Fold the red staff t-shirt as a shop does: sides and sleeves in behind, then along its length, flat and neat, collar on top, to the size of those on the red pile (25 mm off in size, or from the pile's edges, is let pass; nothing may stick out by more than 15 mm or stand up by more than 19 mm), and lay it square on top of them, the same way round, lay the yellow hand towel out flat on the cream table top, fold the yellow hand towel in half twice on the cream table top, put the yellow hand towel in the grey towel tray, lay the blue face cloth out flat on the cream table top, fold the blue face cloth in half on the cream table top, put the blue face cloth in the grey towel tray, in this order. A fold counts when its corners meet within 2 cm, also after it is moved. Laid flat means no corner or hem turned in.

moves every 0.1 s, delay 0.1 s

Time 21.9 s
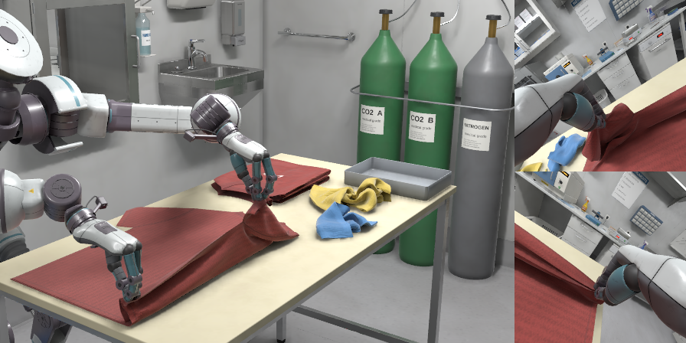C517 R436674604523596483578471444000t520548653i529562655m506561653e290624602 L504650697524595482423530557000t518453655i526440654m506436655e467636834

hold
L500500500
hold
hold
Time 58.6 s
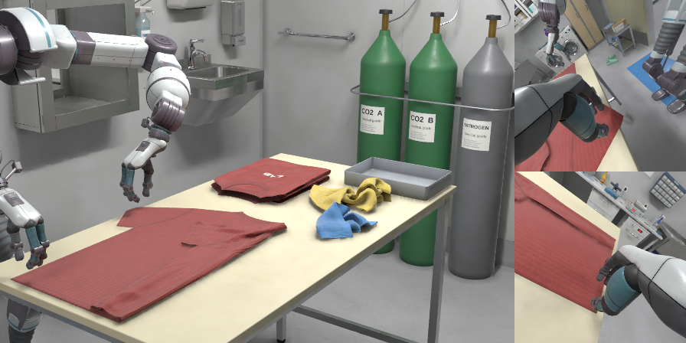C517 R366676654500600500581500442040t521528653i530588654m506588654e247586616 L415676773501600500558500581033t521468653i530415654m506415654e415590897

R485500500 L485500501 B512509500
R484500501 L485500501 B513509500
R484501501 L484500501 B513508500
R485501501 L485500500 B513508500
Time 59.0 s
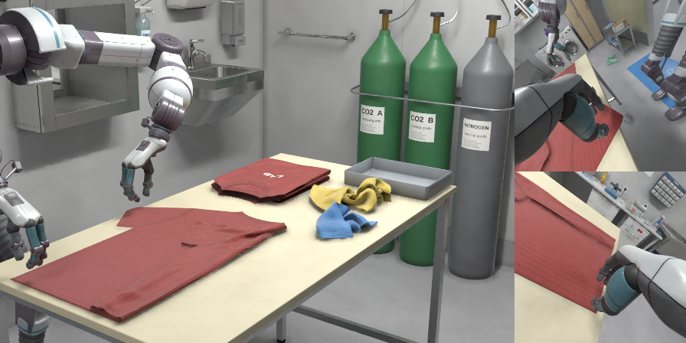C517 R366676654500600500581500442040t521528653i530588654m506588654e247586617 L415676773501600500558500581033t521468653i530415654m506415654e421589899

R485500500 L484499500e500496499 B512508500
R486500500 L486500500 B512508500
R487500501 L487500501 B511507500
R489501501 L488501501 B509507500
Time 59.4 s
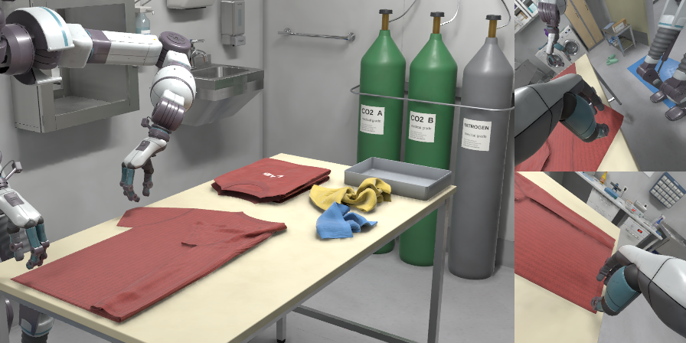C517 R366676654500600500581500442040t521528653i530588654m506588654e246585618 L415676773501600500558500581033t521468653i530415654m506415654e427588899

R491500500 L490500500 B508506500
R491500500 L492499501 B507504500
R494500500 L495499501 B505503500
R496500500 L496500500
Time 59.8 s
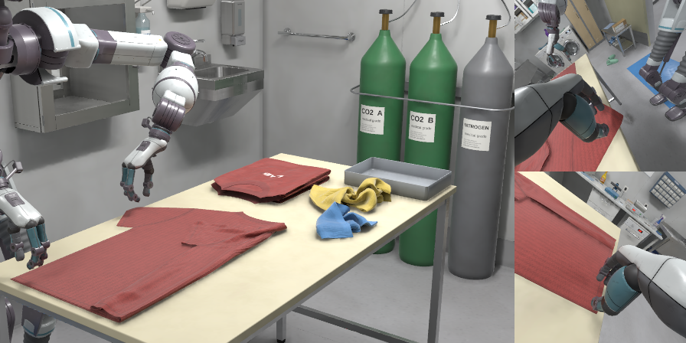C517 R366676654500600500581500442040t521528653i530588654m506588654e246585619 L415676773500600500558500581033t521468653i530415654m506415654e431588899

hold
hold
hold
hold
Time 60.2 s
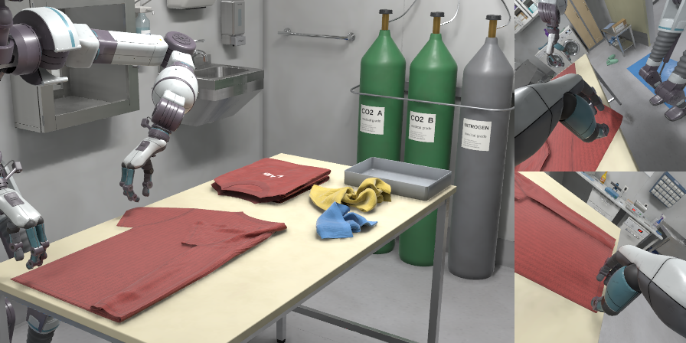C517 R366676654500600500581500442040t521528653i530588654m506588654e246584620 L415676773500600500558500581033t521468653i530415654m506415654e431588899

hold
R500503500 L500503500
R500506499 L500506500
R500509499 L499508499
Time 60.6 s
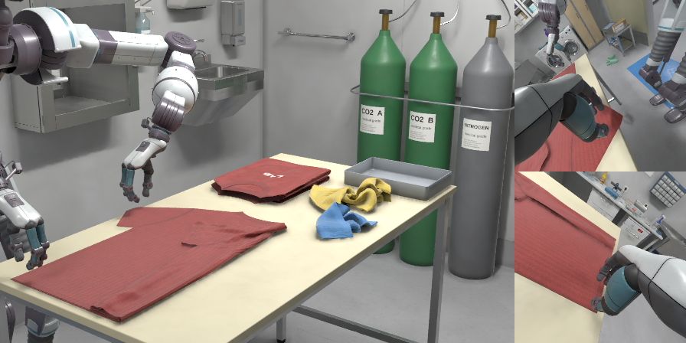C517 R366677654500600500581500442040t521528653i530588654m506588654e246585620 L415677773500600500558500581033t521468653i530415654m506415654e431588899

R500511499 L500509499
R500512499 L500510499
R501511499 L500510499
R501509499 L499508499
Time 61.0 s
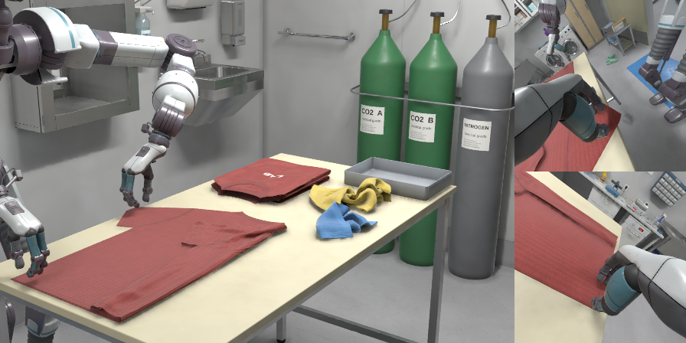C517 R366682654500600500581500441040t521528653i530588654m506588654e247586620 L415681773500600500558500581033t521468653i530415654m506415654e432590898

R500507499 L499507499
hold
R500501500
hold
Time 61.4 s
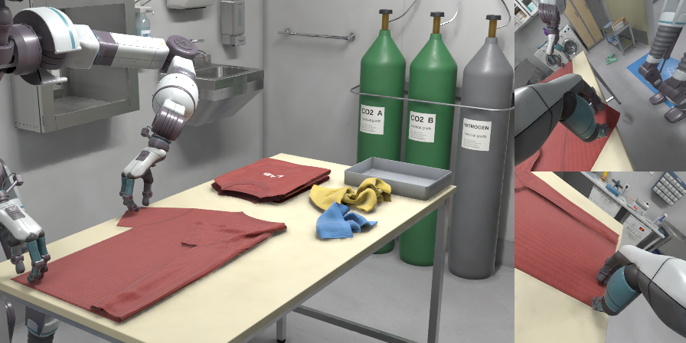C517 R366684653500600500581500442040t521528653i530588654m506588654e248587619 L414683772500600500558500581033t521468653i530415654m506415654e432591897

R500500500499500500500
hold
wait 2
R500501500 L500501500
R500503500 L500503500
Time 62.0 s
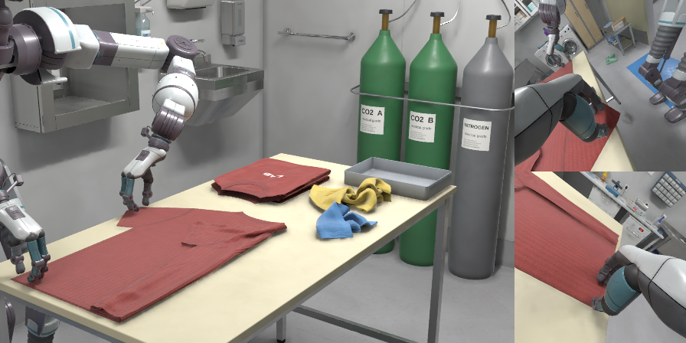C517 R366684653500600499581500442040t521528653i530588654m506588654e248588619 L414683772500600500558500581033t521468653i530415654m506415654e432591897

R500503500 L500504500
R500503500 L500503500
R500503500 L501503500
R500503500 L501503500
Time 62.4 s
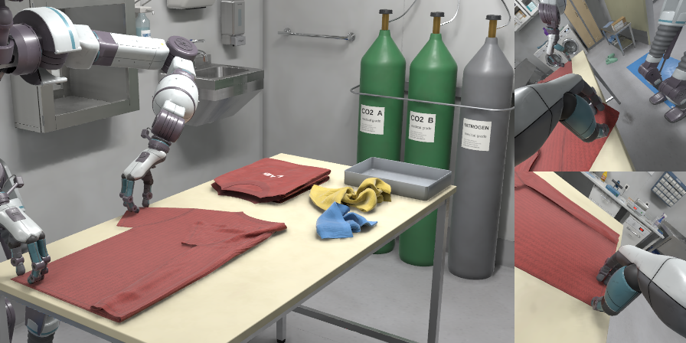C517 R366685653500600499581500442040t521528653i530588654m506588654e248588619 L414685773500600500558500581033t521468653i530415654m506415654e432592897

R500503500 L500503500
R500504500 L500503500
L500504500
Rm500501501
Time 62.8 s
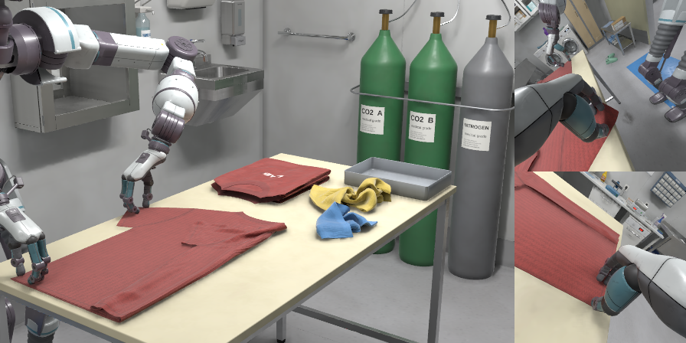C517 R366686653500600499581499442040t521528653i530588654m506588654e249588619 L414685773501600500558500581033t521468653i530415654m506415654e432592897

R500503500
Rt501500501 L501503500t501500500
Ri500501501
Lm500500501
Rm500502500 L500503500t501501500i500500501
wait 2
Li501499500m500499500
Rt501499500
Lt501500500
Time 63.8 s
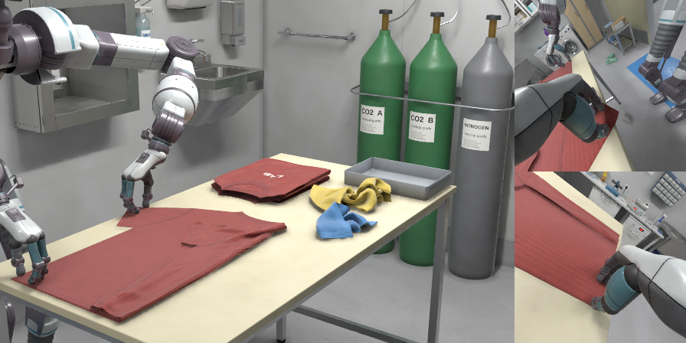C517 R366685653500600499581499442040t521528653i530588655m506589654e248588619 L414685772500600499558500581033t521469653i530416655m506416654e432592897

Ri500502500
Rt501503500i500498500m500499500 Lt500499500i500501500m500501500
R501504499t500506500i500494500m500495500 L501503499t500495500i500505500m500505500
R502503498
R503503497t500506500i500494500m500495500 L502503499i500505500m500505500
R503503498t500505500i500494500m500495500 L502503498t500496500i500505500m500505500
R502503498t501505500i500494500m500495501 Lt500496500i500505500m500505500
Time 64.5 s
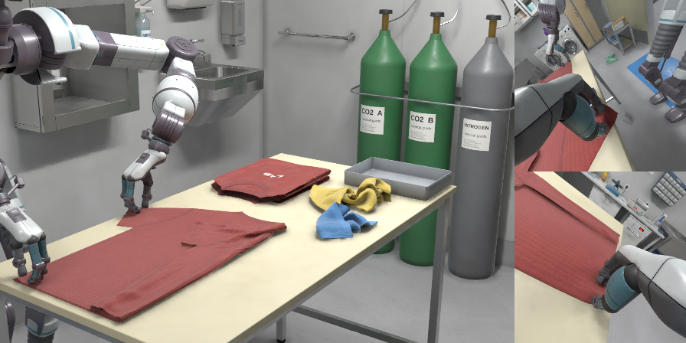C517 R367685653500600499581500442028t521533654i530581655m506583654e249588619 L415685772500600500558500581023t522465653i530421655m506421654e433593896

R502504498t501506499i500493499m500495500 L502503498t500496500i500505500m500505500
R503503498t501506500i500493500m500495500 Lt500496500i500505500m500505500
R503503498t500505500i500494500m500495500 L501504498t500496500i500505500m500505500
R503504498t500504500i500494500m500495500 L501503498t500496500i500505500m500505500
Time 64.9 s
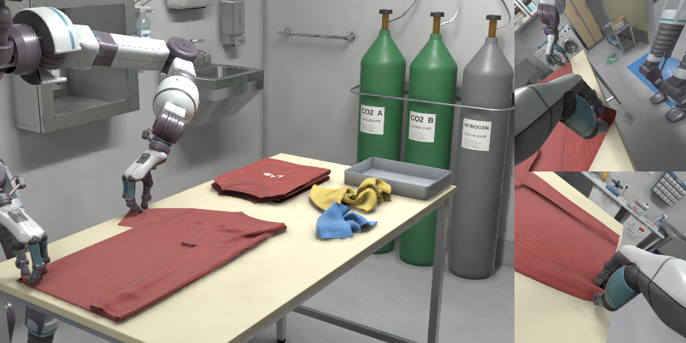C517 R368685652500600499581500442017t521538653i530574655m506577654e250589619 L415685771500600500558500581013t522461653i530427655m506427655e433593896

R502504498t500505500i500493500m500495500 L502503498t500495500i500505500m500505500
R502504498t500506500i500493500m500495500 Lt500495500i500505500m500505500
R503504498t500506500i500493499m500495500 L502504498t499495500i500505500m500505500
R503504498t500506500i500494499m500495500 Lt499495500i500505500m500505500
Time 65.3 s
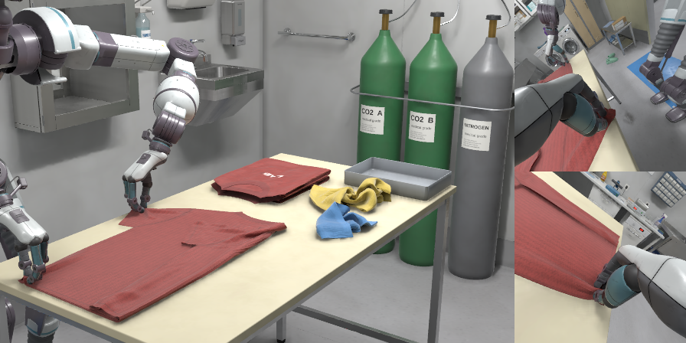C517 R369685651500600499581500442005t521543654i530567656m506571654e251589619 L415685771500600500558500581002t522456653i530434655m506433655e434593895

R502504497t501502499m500495500 L502503498t499499500m500503500
Ri500496499m500495500 Lt500488496i499508497m500504498
R501504499m500494500 Lt502477492i499515494m501508496
Rt501510498i500495498m500499499 Lt503469488i498520491m501510495
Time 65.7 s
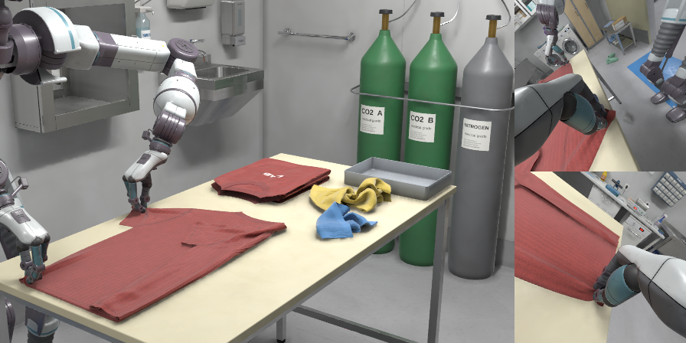C517 R370685651500600500581500442001t521542654i530562655m506565655e251589619 L416685770500600500558500581000t522455654i530437655m506436655e434594895

Rt502520494i499489495m500497497
Rt503530490i499483493m500495496
R500503499t504531488i498480491m501493496 Li495518492
hold
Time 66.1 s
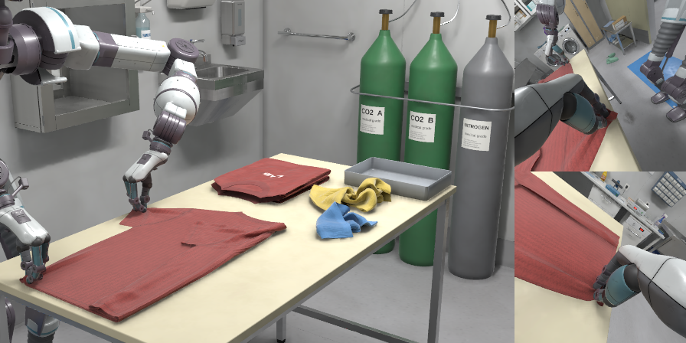C517 R370685651500600499581500442000t521545654i533561655m506564654e251589619 L416685770501600500558500581000t522453654i534438655m506439654e434594895

Rt504528489i493485493m501493497
Ri495483492
hold
hold
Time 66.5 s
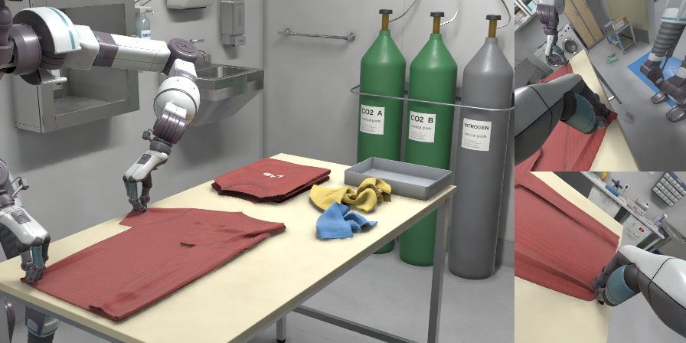C517 R370686651500600499581499442000t518547653i531561654m506564654e251589619 L416685770501600500558500581000t522453654i535438655m506439654e434594895

Rm500492496
hold
R499503500
L500503501500500501500
R500502499501500501500 L500499500
R500500499502500502500 L501495499501500502500
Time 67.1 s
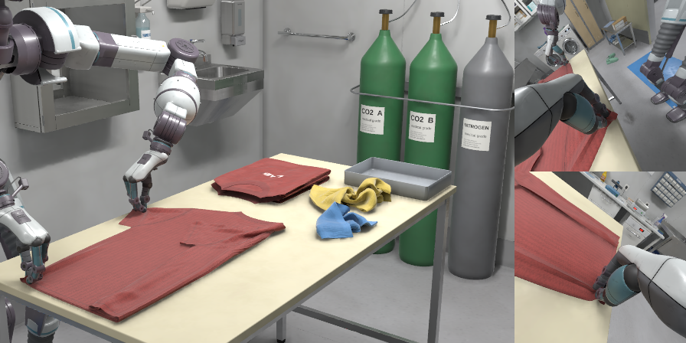C517 R370686651500600500581500442000t518547653i531561654m505564654e251589619 L416685770500600500558500581000t522453654i535438655m506439654e434594895

R501499499 L503490498
R501498499501500502500 L504486498501500502500
R501496499502500502500 L504484497502500502500
R502495498502500503500 L505483497502500502500
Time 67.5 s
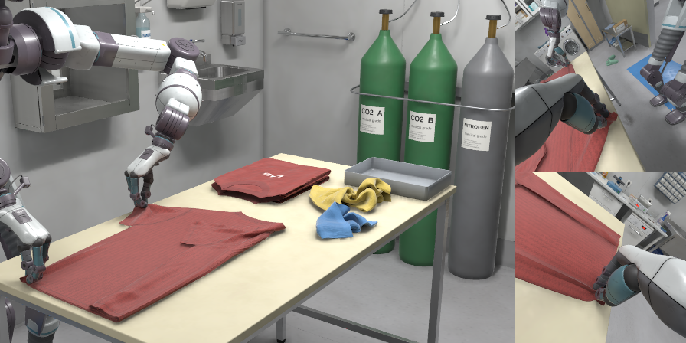C517 R371684650497600502581504442000t518547653i530561654m505564654e252588618 L417680769497600502558500581000t522453654i535438655m506439654e435593894

R503495498502500503500 L506482496502500502500
R503494498502500503500 L508481494502500503500
R503494497502500503500 L509480493502500503500
R504494497503500504500 L510480493502500503500
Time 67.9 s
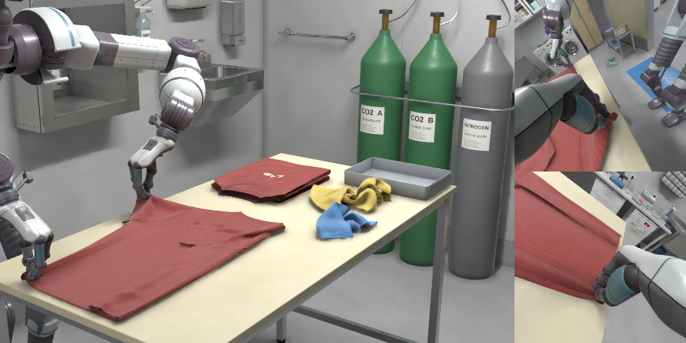C517 R372682649493600505581509442000t518547653i530561654m505564654e254586618 L420671767493600504558500581000t522453654i535438655m506439654e436592892

R504494497503500504500 L511480492502500503500
R505494496502500503500 L513479490502500503500
R505494496502500503500 L515479489503500503500
R505494496503500504500 L516481488503500503500e511498485
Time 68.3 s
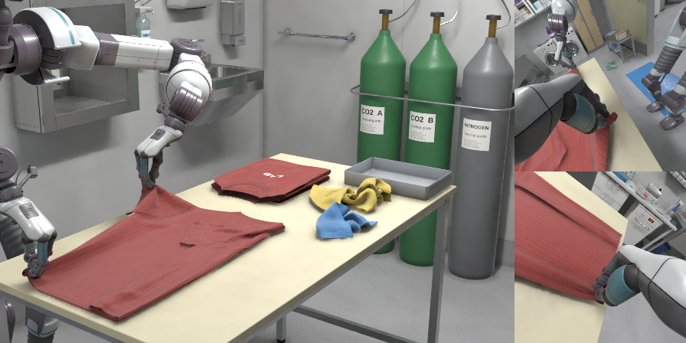C517 R373680648488599509580515442000t518547653i530561654m505564654e255585617 L425663764489599507558501581000t522453654i535438655m506439654e438591889

R506494496503500504500 L518482487502500503500
R507495495503500504500 L518482487502500503500
R506496495503500504500 L518484487503500503500
R507495495502500504500 L520485485503500503500
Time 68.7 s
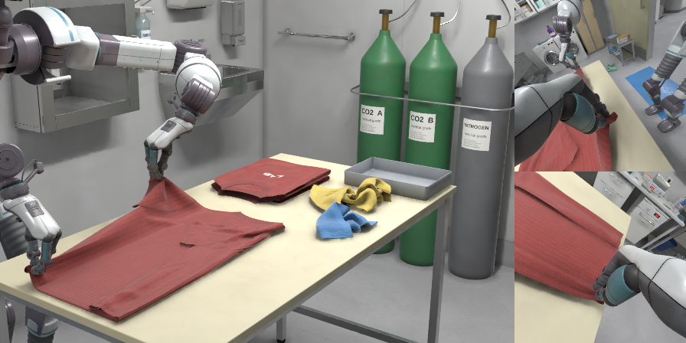C517 R376677646482597514579523443000t518547653i530561654m505564654e260584616 L433654758484598511558501581000t522453654i535438655m506439654e444592881

R507496495502499504500 L520488485503500503500
R507496495503500504500 L520489485502500502500
R506497495503500503500e510495498 L520491485502500502500e510499480
R507497495502500503500 L520492486502500502500
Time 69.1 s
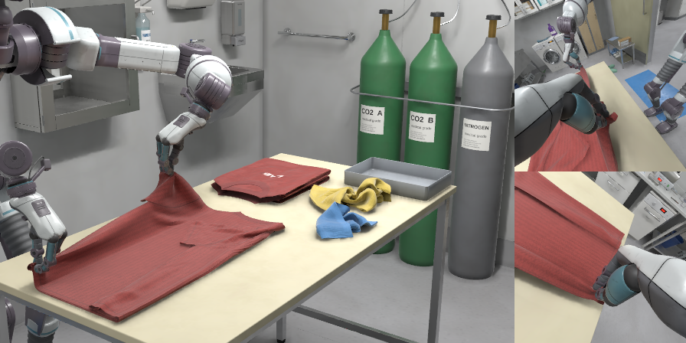C517 R378675645477596517578529444000t518547653i530561654m505564654e263583616 L441649752480597514558500581000t522453654i535438655m506439654e448593874

R507498495502500503500 L519494486502500502500
R506499496502500503500 L518497487502500502500
R506499496502500503500 L517497487502500502500
R505498496502500503500 L516497488502500502500
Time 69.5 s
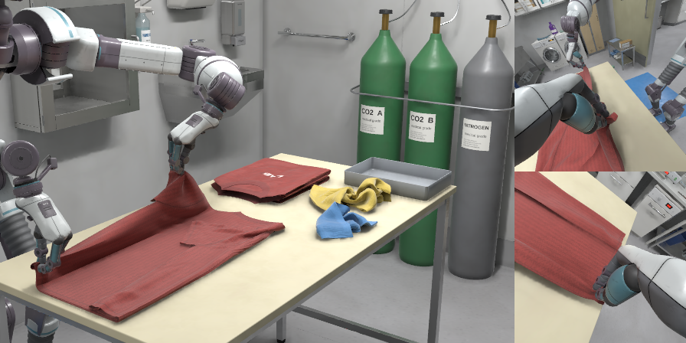C517 R381674643473594520576534445000t518547653i530561655m505564654e268582615 L449647746476596517558500581000t522453654i535438655m506439654e452593865

R504499496502500502500 L515499489
R504500497501500502500 L513500490501500501500
R504500497501500502500 L511501492501500501500e505499487
R504499498 L509501493501500501500
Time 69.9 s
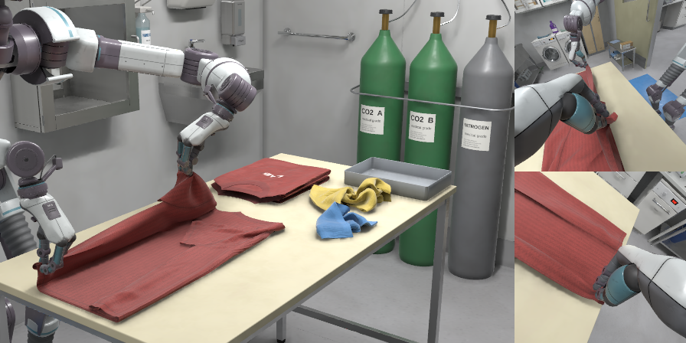C517 R383674642469592522575538446000t518547653i530561655m505564654e271581615 L455646742474595519558500581000t522453654i535438655m506439654e454595857

R502500498501500501500
L501500499
L500500500
L500500500500500500500
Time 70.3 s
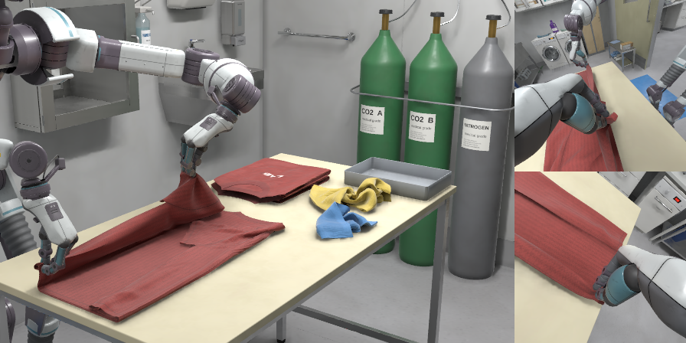C517 R383674641468592523575540447000t518547653i530561655m505564654e273582614 L457646740473594519558500581000t522453653i535438655m506439654e455594855

hold
R500500500
hold
hold
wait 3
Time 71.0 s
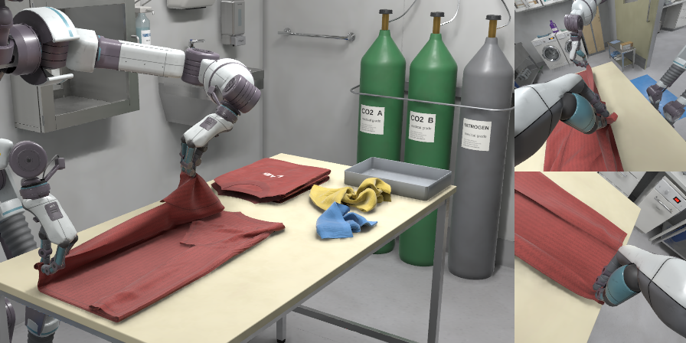C517 R383674641468592523575540447000t518547653i530561655m505564654e273582614 L457646740473594519558500581000t522453653i535438655m506439654e455594855

hold
R501499499 L503498499501500501500
R502497499 L506497498
R504498498501500501500 L509499495501500501500
R504500497501500502500 L511502493501500502500
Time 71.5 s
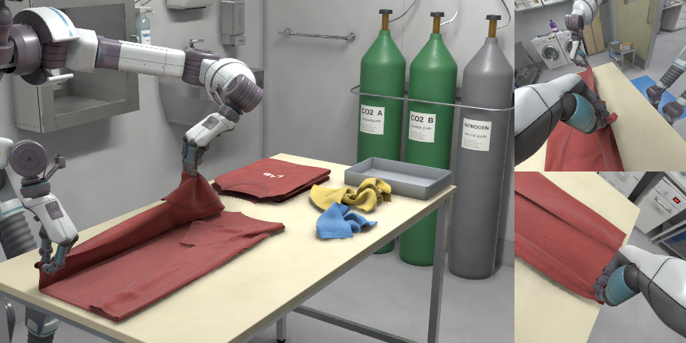C517 R384673641468592523575540447000t518547653i530561655m505564654e273581614 L458646740472594520558500581000t522453653i535438655m506439654e456594853

R504501497502500503500 L513504491501500502500
R505501496502500503500 L514505490502500502500
R506501496502500502500e509496499 L515506489502500502500
R505502496502500502500e511498500 L515508488502500502500
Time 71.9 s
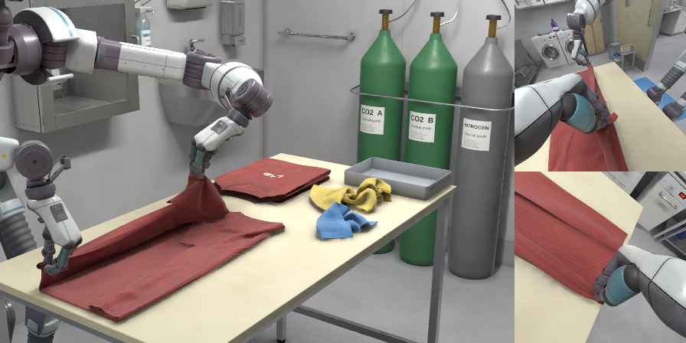C517 R386673639464590526573544448000t518547653i530561655m505564654e276581614 L464647736469592522558500581000t522453653i535438655m506439654e457596847

R505502496502500503500e511500500 L515509489502500502500
R506503496502499503500 L516510489502500502500
R505504497502500503500 L516513489502500502500
R505503496502500503500 L516513488502500502500e502503476
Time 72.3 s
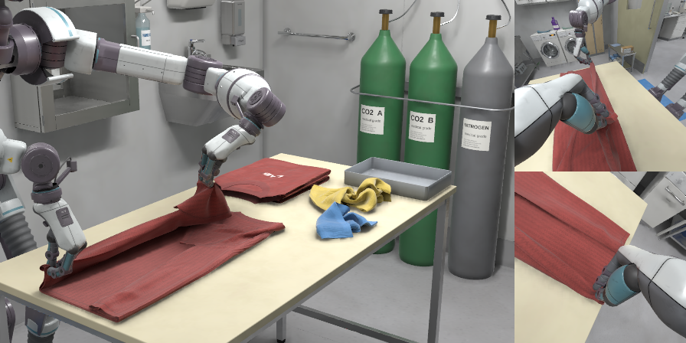C517 R388674638460587528571549450000t518547653i530561655m505564654e281581614 L471651731465590524558500581000t522453653i535438655m506439654e459598837

R505504496502500503500 L515514489502500502500e502502476
R505504496502500503500 L514515489502500502500
R504505497502500503500 L513517491502500502500
R505504497502500503500 L512516491502500501500
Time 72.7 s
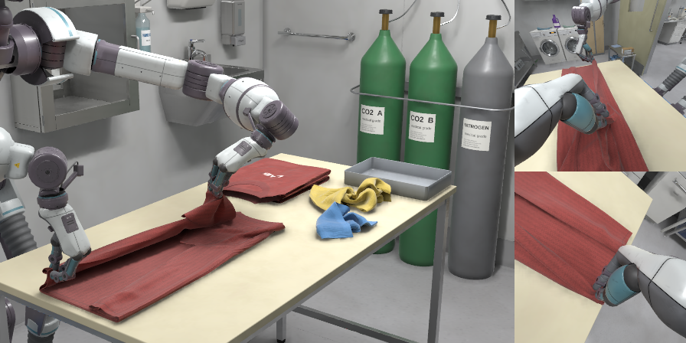C517 R390676636457584531569554451000t518547653i530561655m505564654e285582614 L477658726461588527558501581000t522452653i535438655m506439654e459600826

R504505497502500503500 L511516492502500501500
R503505497502500503500 L510517492501500502500
R503505498502500503500 L508517494502500502500
R503504498502499503500 L507515495502501501500
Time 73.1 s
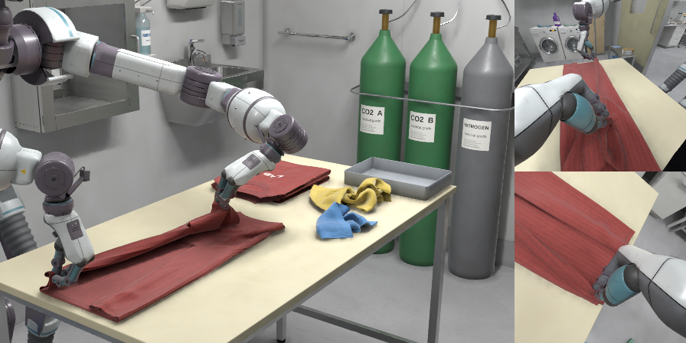C517 R391678635453581534566558453000t518547653i530561655m505564654e290583615 L481665723458586529558501581000t522452653i535438655m506439654e459604816

R503503498501500502500 L506514495501501501500
R502503498501500502500 L505513497501500501500
R501503499501500502500 L504511497
R501503499501500501500 L503509498501500500500
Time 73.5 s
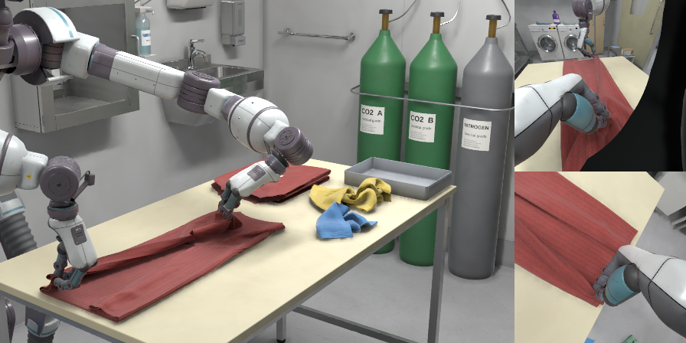C517 R392679634450579536564562454000t518547653i530561655m505564654e293584615 L484671722456585531558500581000t522452653i535438655m506439654e457607808

hold
hold
L501499500
Le500497498
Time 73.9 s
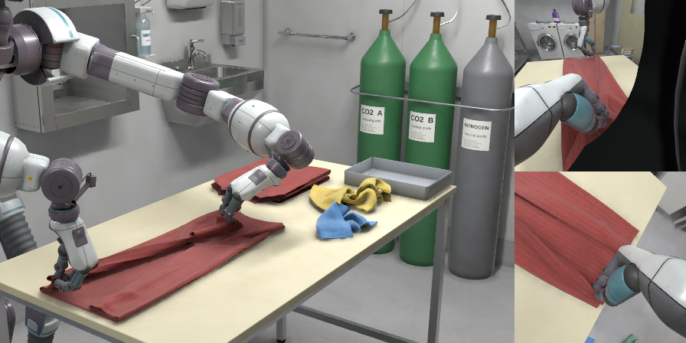C517 R393680634449578536564562455000t518547653i530561655m505564654e294585615 L484672721456584531558500581000t522452653i535438655m506439654e457608806

hold
L500500500
hold
hold
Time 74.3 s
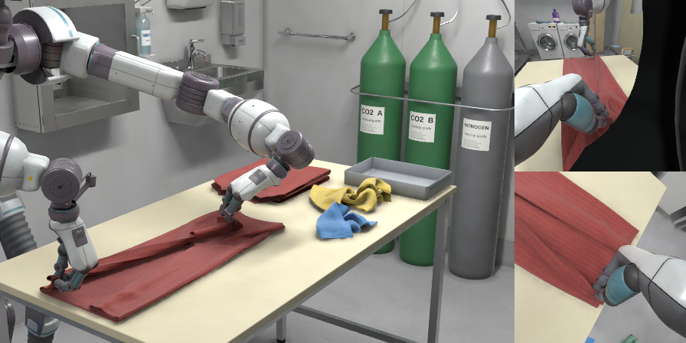C517 R393680634449578536564562455000t518547653i530561655m505564654e294584615 L484673721456584531558500581000t522452653i535438655m506439654e457607805

hold
L500500500500500501500
hold
R500501500501500501500 L500502500
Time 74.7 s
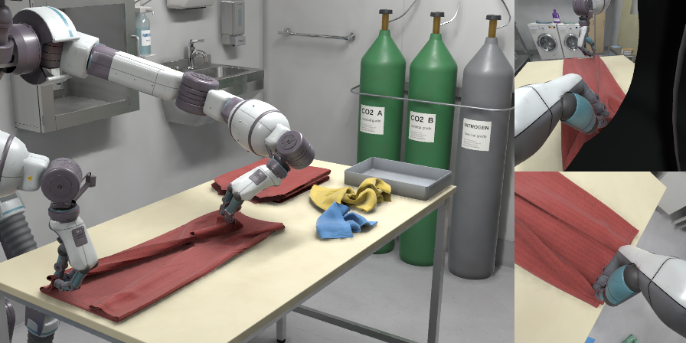C517 R393680634449578536564562455000t518547653i530561655m505564654e294584615 L484673721456584531558500581000t522452653i535438655m506439654e457607805

R501501500501500502500 L500504500
R501501500502500503500 L500506499501500501500
R501501499502500503500 L500507499
R501502499502500504500 L500508499501500501500
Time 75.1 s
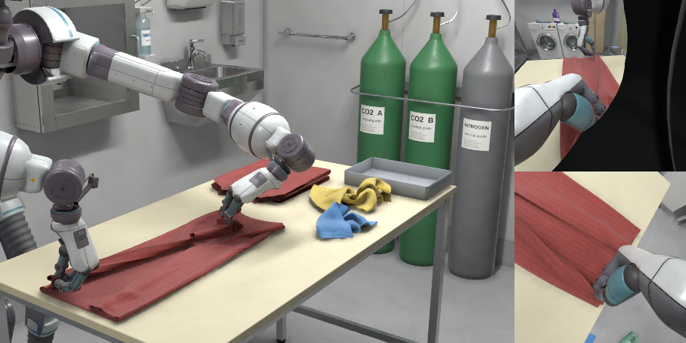C517 R393680634447576538562565456000t518547653i530561655m505564654e296585615 L484674721455583532558500581000t522452653i535438655m506439654e456608804

R502502500503500504500 L499508499501500501500
R502502500503500503500 L499508499501500501500
R501502499502500503500 L500507500501500501500
R501501500501500503500 L500506500
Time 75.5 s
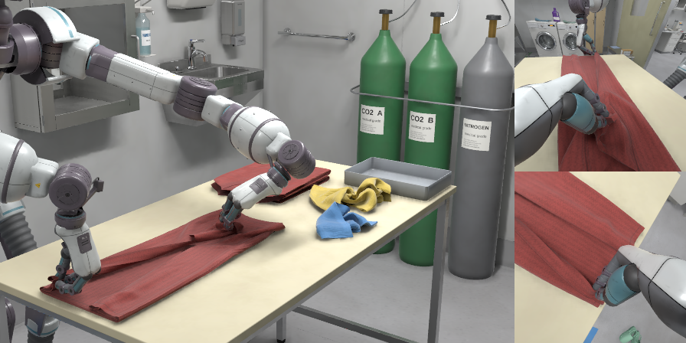C517 R393681634443571541558571459000t518547653i530561655m505564654e300586616 L484678721453582533558500581000t521452653i535438655m506439654e455610800

R501501500501500502500 L499505500
hold
hold
hold
